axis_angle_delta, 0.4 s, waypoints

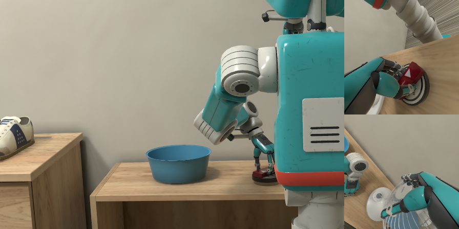R 343 32 343, 0 0 -100, 100 0 0, 63, tips 10 -8 81, 14 69 82, 3 70 83, -8 70 80, -19 69 68. L 342 97 37, 0 1 -100, 66 75 1, 24, tips 11 -10 82, 14 -44 83, 2 -44 82, -8 -43 78, -18 -40 72. Camera -1131 154 451, 98 12 -17, 11 -99 -5

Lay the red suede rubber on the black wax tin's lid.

right position: 0.0 0.0 0.0
left position: 0.1 -0.1 -0.3; rotation: 0.65 0.40 0.65 0.4; gripper: 0.9; thumb: -0.2 -1.7 -0.3; index: 0.0 1.0 -0.3; middle: 0.0 0.5 -0.2; ring: 0.0 -0.1 0.1; little: 0.0 0.0 0.0
